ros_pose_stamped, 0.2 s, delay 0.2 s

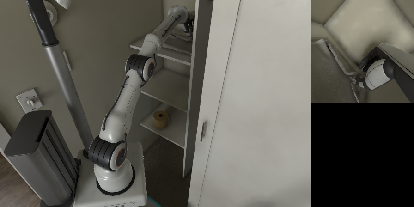R 583 757 1309, 40 27 -87, 39 81 43, 30, tips 22 40 177, 30 92 178, 6 92 178, -18 93 173, -39 95 155. Camera 206 -502 1798, 7 77 -64, 99 -13 -4
pose: {position: {x: 0.5829, y: 0.7569, z: 1.3094}, orientation: {x: 0.243, y: 0.937, z: 0.188, w: 0.165}}
gripper: {position: 0.0302}
thumb: {thumb_x: 0.0215, thumb_y: 0.0402, thumb_z: 0.1770}
index: {index_x: 0.0296, index_y: 0.0918, index_z: 0.1782}
middle: {middle_x: 0.0058, middle_y: 0.0916, middle_z: 0.1782}
ring: {ring_x: -0.0176, ring_y: 0.0931, ring_z: 0.1726}
little: {little_x: -0.0391, little_y: 0.0952, little_z: 0.1553}

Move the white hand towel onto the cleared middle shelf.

pose: {position: {x: 0.4993, y: 0.7228, z: 1.3179}, orientation: {x: 0.295, y: 0.937, z: 0.141, w: 0.121}}
gripper: {position: 0.0211}
thumb: {thumb_x: 0.0221, thumb_y: 0.0489, thumb_z: 0.1748}
index: {index_x: 0.0296, index_y: 0.0871, index_z: 0.1773}
middle: {middle_x: 0.0058, middle_y: 0.0889, middle_z: 0.1773}
ring: {ring_x: -0.0176, ring_y: 0.0886, ring_z: 0.1725}
little: {little_x: -0.0390, little_y: 0.0915, little_z: 0.1552}
